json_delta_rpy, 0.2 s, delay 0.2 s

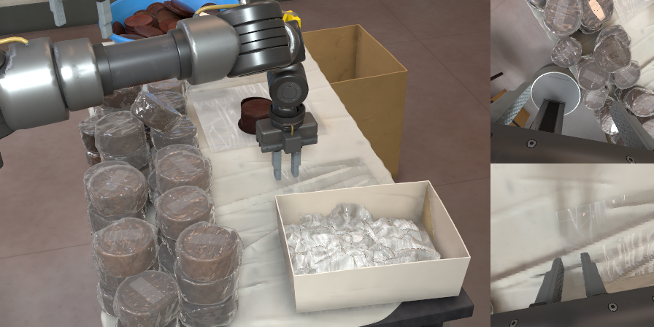R 583 -422 788, 4 4 -100, 74 -68 0, 25. L 454 -57 1079, 0 0 -100, 0 -100 0, 110. Camera -423 -1016 1617, 68 47 -57, 54 -84 -4

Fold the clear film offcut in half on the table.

{"right": {"position": {"x": -0.3, "y": 0.9, "z": -14.1}, "rotation": {"roll": -0.6, "pitch": 0.7, "yaw": 0.5}}}
